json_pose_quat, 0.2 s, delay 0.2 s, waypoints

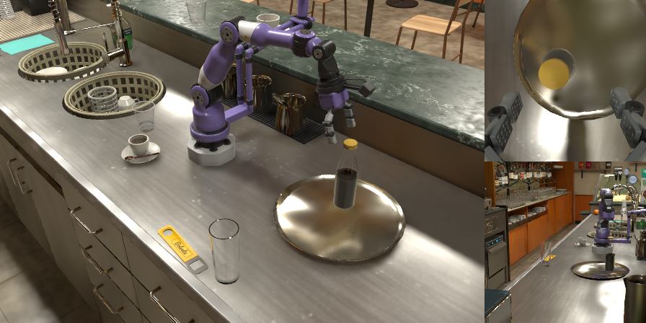R 423 74 215, 31 5 -95, 17 -99 0, 82. Camera 998 -745 820, -62 54 -57, 67 74 -3
{"arm": {"position": [0.423, 0.074, 0.215], "rotation": [0.012, -0.984, -0.085, -0.158], "gripper": 0.082}}

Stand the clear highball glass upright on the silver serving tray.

{"arm": {"position": [0.414, 0.033, 0.225], "rotation": [0.007, -0.984, -0.038, -0.176]}}
